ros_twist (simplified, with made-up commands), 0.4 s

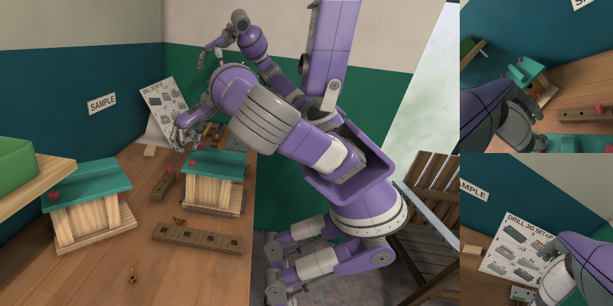R 527 -304 365, 0 0 -100, 97 -26 0, 96, tips 15 -12 123, 21 106 124, 4 106 125, -13 107 122. L 498 138 201, -2 -1 -100, -87 -50 2, 23, tips 15 -28 125, 23 -66 126, 6 -66 125, -10 -41 62. Base. Camera 325 761 516, 6 -89 -45, -99 -13 11

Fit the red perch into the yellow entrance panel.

right_twist: {linear: {x: 0.000, y: 0.000, z: 0.000}, angular: {x: 0.00, y: 0.00, z: 0.00}}
right_gripper: {position: 0.096}
right_thumb: {thumb_x: 0.000, thumb_y: 0.000, thumb_z: 0.000}
right_index: {index_x: 0.000, index_y: 0.000, index_z: 0.000}
right_middle: {middle_x: 0.000, middle_y: 0.000, middle_z: 0.000}
right_ring: {ring_x: 0.000, ring_y: 0.000, ring_z: 0.000}
left_twist: {linear: {x: 0.054, y: -0.042, z: -0.001}, angular: {x: 0.01, y: -0.01, z: -0.73}}
left_gripper: {position: 0.024}
left_thumb: {thumb_x: 0.000, thumb_y: 0.000, thumb_z: 0.000}
left_index: {index_x: 0.003, index_y: -0.002, index_z: 0.000}
left_middle: {middle_x: 0.000, middle_y: 0.000, middle_z: 0.000}
left_ring: {ring_x: 0.000, ring_y: 0.000, ring_z: 0.003}
cmd_vel: {linear: {x: 0.000, y: 0.000}, angular: {z: 0.000}}
